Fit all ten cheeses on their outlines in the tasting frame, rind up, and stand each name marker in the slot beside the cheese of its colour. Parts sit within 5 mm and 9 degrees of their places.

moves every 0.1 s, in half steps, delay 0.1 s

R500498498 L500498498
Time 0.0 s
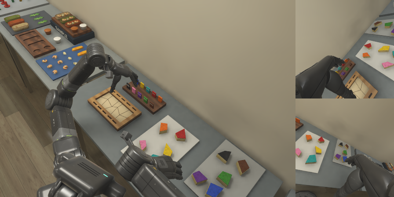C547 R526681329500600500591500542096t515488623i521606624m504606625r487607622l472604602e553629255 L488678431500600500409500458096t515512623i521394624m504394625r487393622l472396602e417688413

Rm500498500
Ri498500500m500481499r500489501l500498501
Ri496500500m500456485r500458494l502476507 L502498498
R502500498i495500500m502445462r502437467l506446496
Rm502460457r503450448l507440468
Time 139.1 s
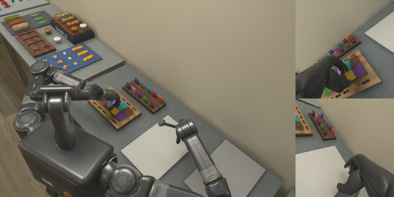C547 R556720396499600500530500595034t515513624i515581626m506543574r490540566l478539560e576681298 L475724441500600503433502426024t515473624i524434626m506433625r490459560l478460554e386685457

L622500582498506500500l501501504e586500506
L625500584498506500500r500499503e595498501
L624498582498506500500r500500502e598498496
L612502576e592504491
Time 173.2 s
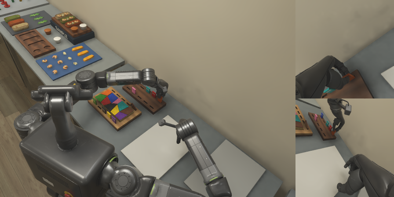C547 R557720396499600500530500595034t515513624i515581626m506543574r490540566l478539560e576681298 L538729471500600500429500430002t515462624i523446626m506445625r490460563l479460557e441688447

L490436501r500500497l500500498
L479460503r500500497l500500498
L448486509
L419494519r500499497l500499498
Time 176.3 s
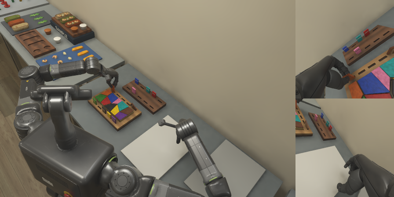C547 R557720396499600500530500595034t515513624i515581626m506543574r490540566l478539560e576681298 L466728486501600502430502429002t516463624i524446626m507445625r490457556l478458551e372691454

L500502502505492497500
L500502500502496498500
L498502500
L498504500
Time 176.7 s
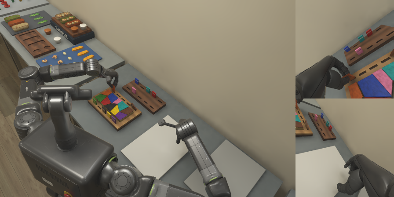C547 R557720396499600500530500595034t515513624i515581626m506543574r490540566l478539560e576681298 L467729487503600504433505426002t516463624i524446626m507445625r490457556l478458551e371691453

L498508498
L498510500
L498510500
L498508500
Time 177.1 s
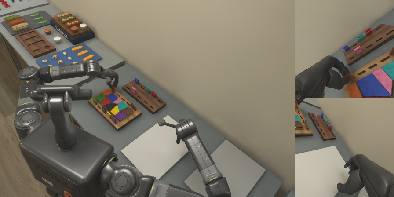C547 R557720396499600500530500595034t515513624i515581626m506543574r490540566l478539560e576681298 L467731487502600504432504426002t516463624i524446626m507445625r490457556l478458551e371692453

L498506498
hold
hold
hold
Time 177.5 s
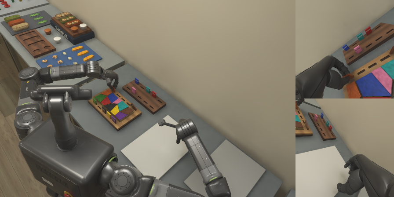C547 R557720396499600500530500595034t515513624i515581626m506543574r490540566l478539560e576681298 L467732487502600504432505426002t516463624i524446626m507445625r490457556l478458551e371693453

Lt502493498i498505498m499504498
L498500500t501497499i499502499m500501499
Lt500501500i500499500m500499500
L498496500t500501500i501499500m500498500
L500482500t500502500i500498500m500498500
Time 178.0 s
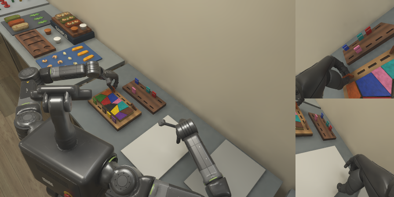C547 R557720396499600500530500595034t515513624i515581626m506543574r490540566l478539560e576681298 L467732487502600504432505426004t515464624i524445626m507444625r490457556l478458551e371693453

L502468500t500502500i500497500m500498500
L511458506t500505500i500493500m500494500r500501501l500501501e511478506
L524460516t500509500i500488500m500490500r500501502
L554472534498502502500t500507500i500491500r500502506l501502505
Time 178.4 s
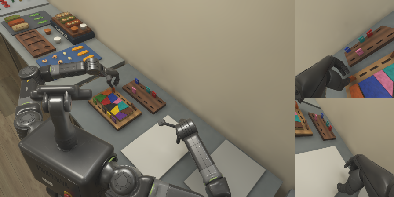C547 R557720396499600500530500595034t515513624i515581626m506543574r490540566l478539560e576681298 L468726488503600504432505426013t515468624i524440626m507439625r490458556l478459551e372691454

L580490550498504502500r500501504l501501504
L606496565498506502500
L615500571498506502500r500502503l501501503
L610502568498506502500r500502503
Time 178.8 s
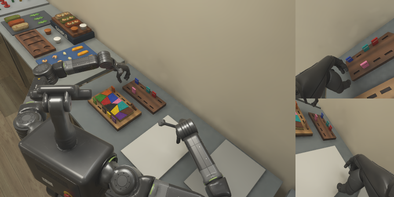C547 R557720396499600500530500595034t515513624i515581626m506543574r490540566l478539560e576681298 L484724498501600502430502428026t515473624i524433626m507433625r490459561l479460556e388689458

L593510558498504502500i499500500r500501503e620492497
L561514539l500500502
L531518523r500499501
L511516510r500499501
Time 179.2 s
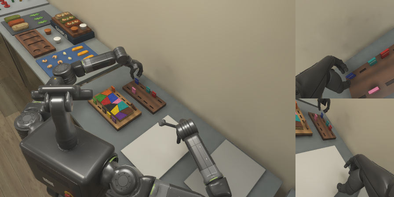C547 R557720396499600500530500595034t515513624i515581626m506543574r490540566l478539560e576681298 L501727508500600500428499430026t515474624i523433626m507433625r490461565l479461559e411688458

L500510502r500499501
L498502500
hold
hold
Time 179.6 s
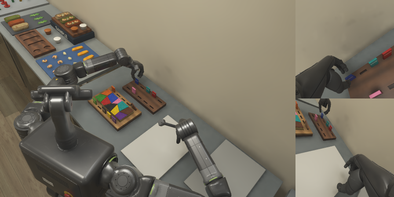C547 R557720396499600500530500595034t515513624i515581626m506543574r490540566l478539560e576681298 L501729508500600500429500430026t515474624i523433626m507433625r490460566l479461559e413689457

hold
hold
L498506500500502500500t500495500i500506500m500505500
L498512500
L498516500t500495500i500506500m500505500
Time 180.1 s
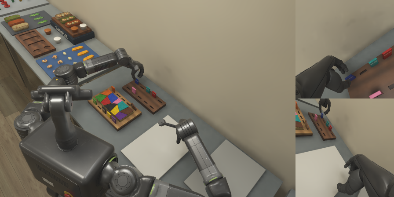C547 R557720396499600500530500595034t515513624i515581626m506543574r490540566l478539560e576681298 L502729508500600500428500430021t515471624i523436626m507435625r490460566l479461559e413689457

L498514500t500496500i500506500m500505500
L496512499t500496500i500506500m500505500
L496508499t500496500i500507499m500505500
Lt500496500i500507499m500505500
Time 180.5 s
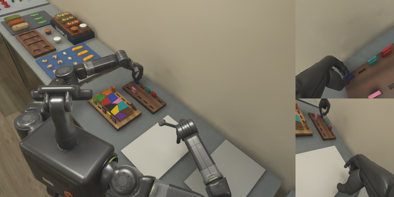C547 R557720396499600500530500595034t515513624i515581626m506543574r490540566l478539560e576681298 L502732509500600500428500431009t515466624i523443626m507442625r490460566l479461559e414691457

L498500500t500496500m500505500
Lt499500500i500500499m500505500
Lt500496499i499502499m500501499
Lt500491497i499504499m499502498r500500498l500499499
